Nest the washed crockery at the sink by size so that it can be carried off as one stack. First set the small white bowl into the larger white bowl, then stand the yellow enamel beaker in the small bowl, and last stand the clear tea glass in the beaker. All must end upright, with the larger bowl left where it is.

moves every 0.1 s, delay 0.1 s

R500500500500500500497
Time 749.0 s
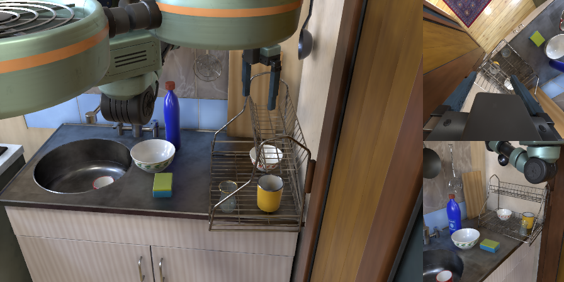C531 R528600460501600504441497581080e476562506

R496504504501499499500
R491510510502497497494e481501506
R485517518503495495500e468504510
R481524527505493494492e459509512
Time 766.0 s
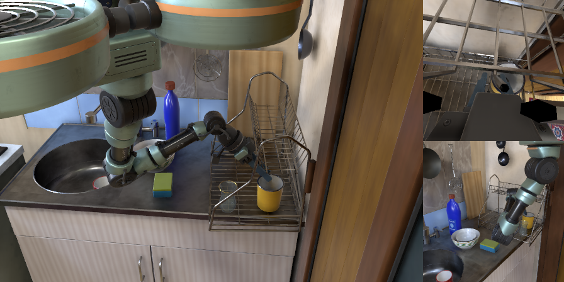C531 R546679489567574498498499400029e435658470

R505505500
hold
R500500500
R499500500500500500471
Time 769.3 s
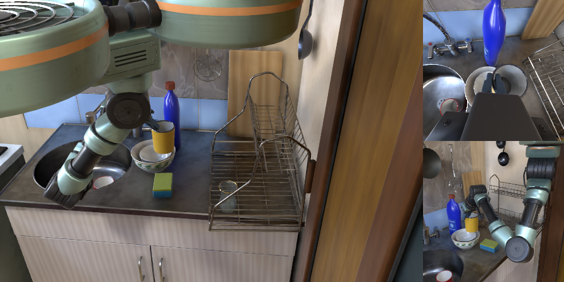C531 R448662539524574563594498467006e408651438

R479508506500487500500e509507496
R486506503500491500500
R493503501500496500500
R497501501500498500500
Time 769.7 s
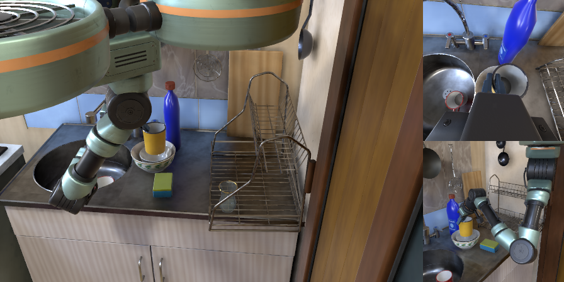C531 R441665541515574565598498481006e411653436

hold
hold
hold
R500506501499500498500
R500514503499500497500
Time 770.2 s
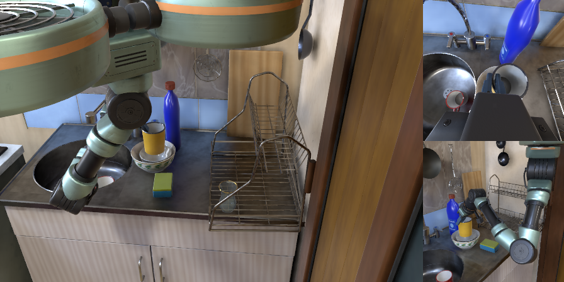C531 R441665541514575565598498482006e411653437

R500519503499500497500
R500521501e498497491
R500519500e493494492
R500515499e492494494
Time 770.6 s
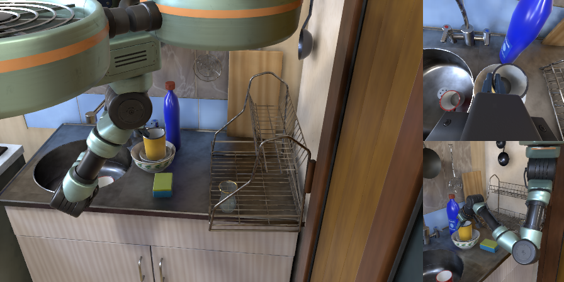C531 R441674542516575564598494482006e410652433

R500511499e492494496
R500508500e492494498
R500505500e492494500
Re493494500
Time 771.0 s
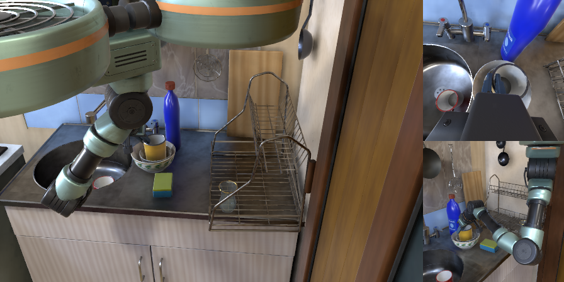C531 R441679542517575564598494482006e407649432

hold
R501502501500500500515
hold
hold
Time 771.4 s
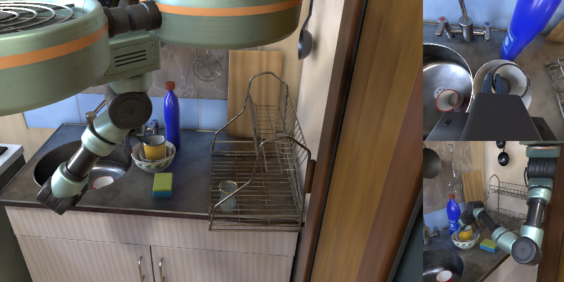C531 R441679542517575564598494482012e406648432

hold
hold
hold
R499490496e490492499
R498480491e481483498
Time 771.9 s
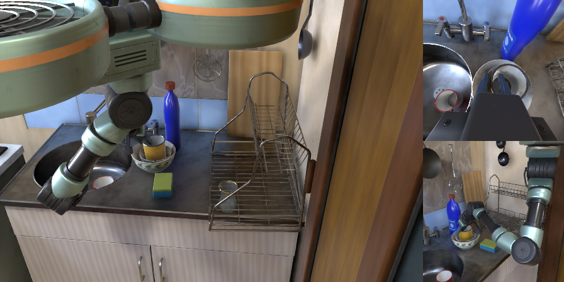C531 R441679542517575564598494482021e406649432

R497473487500501501500
R499470485500504500510
R506471483498513500500
R515476481497523501516
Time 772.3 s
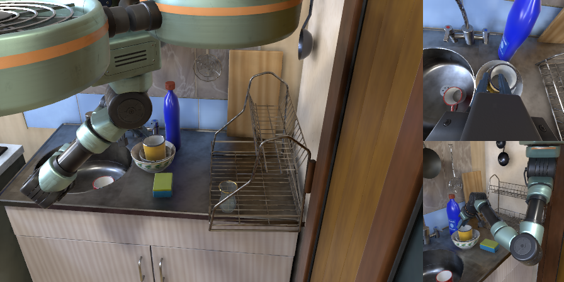C531 R440666536520575563597494477029e399642430

R523484481498527501500
R527491481499528502507
R529496479499529502500
R531498477499529502506
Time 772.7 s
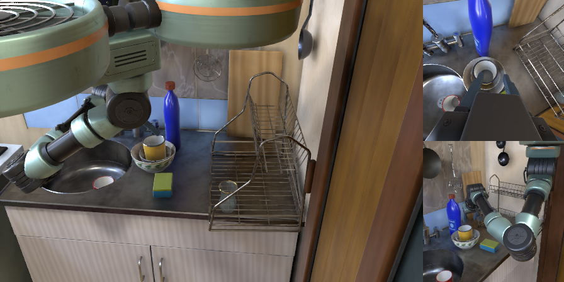C531 R451660527540578548580496440045e391632432

R533500476499529503500
R535501475499529503507
R535502474499529502500
R535503473499529502508
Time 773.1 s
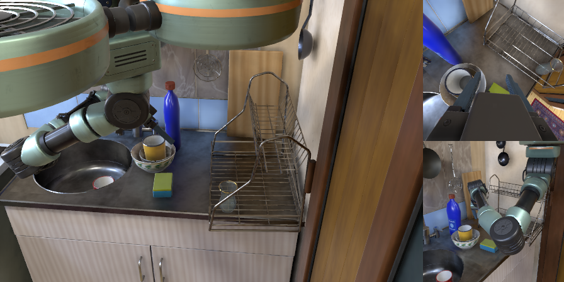C531 R468660515555581522541497409058e387626443

R536503472500530503500
R537503470500530503504
R537503469500529502500
R537504468501529502500
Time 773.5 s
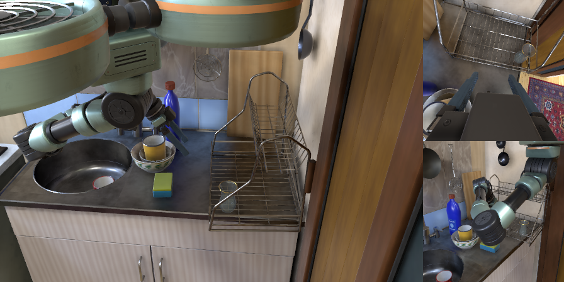C531 R482662503556583499502498400070e388625456

R537504466501529502500
R537503465501530503500
R535503466502528502500
R532503469502525501500
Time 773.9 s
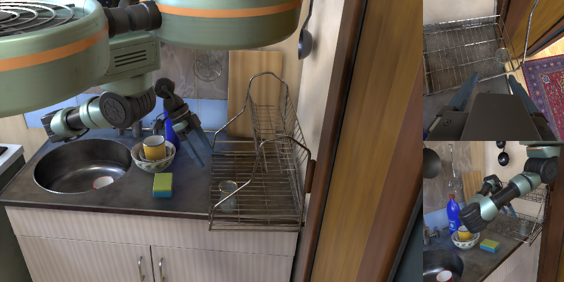C531 R500663486546585475453500412070e400625481

R524502476501520501500
R516501485501513501500
R508501492501506500500
R503500497500502500500
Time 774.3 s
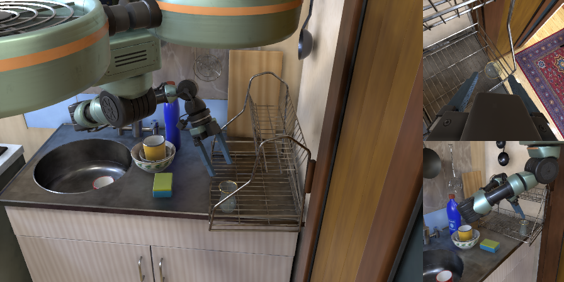C531 R508664479538587468435500424070e409625491

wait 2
R500500500
hold
R500501500
R502506498
